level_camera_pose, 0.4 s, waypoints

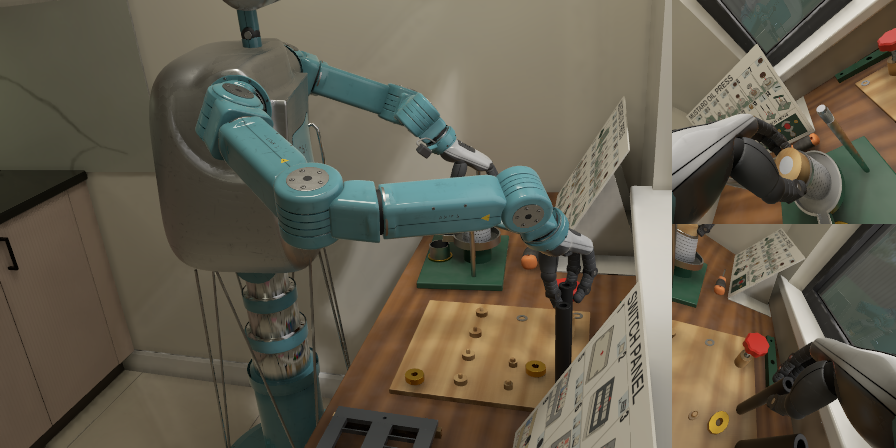R 286 531 884, 0 100 0, 86 0 52, 18, tips 15 30 125, 24 62 126, 7 64 126. L 230 528 1296, 0 100 0, -100 0 1, 45, tips 16 -17 125, 24 -76 125, 7 -77 126. Base. Camera 680, -5 39 92, 99 12 0
R572633471500600500586500552018t500500500i500500500m500500500 L557632574500600500400500501045t500500500i500500500m500500500 B500500500

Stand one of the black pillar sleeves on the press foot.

R572633471500600500586500552000t500501500i499497500m500491500 L557626574500600500400500505054t500506500i500494500m500494500
